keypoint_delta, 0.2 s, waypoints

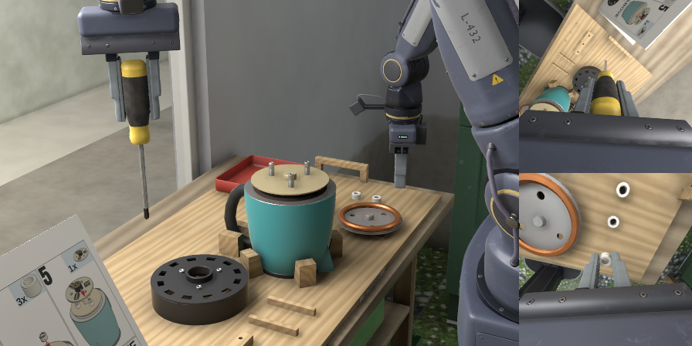R 262 582 1389, 1 100 -1, 15 0 99, 17. L -151 274 885, 1 100 -1, -99 1 -11, 29. Base. Camera 652, -1 38 93, 100 2 0

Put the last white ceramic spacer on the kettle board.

R500530500501501506499501494 L500500500529499503472500497 B500500500
